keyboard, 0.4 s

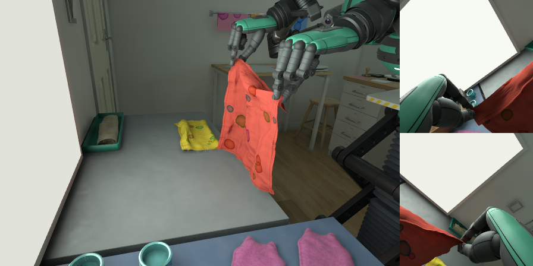R 93 75 666, -37 93 7, -92 -35 -21, 0, tips 15 38 125, 17 51 126, 7 45 62, -10 43 56, -22 42 51. L 147 102 429, -33 94 -7, 92 34 21, 0, tips 15 -39 126, 17 -52 126, 6 -44 67, -10 -42 59, -21 -40 53. Base. Camera 1089, 1 39 92, 100 -2 0

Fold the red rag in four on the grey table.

R> d19 f11 w4 i1 l3 L> d18 f11 w4 i1 l4
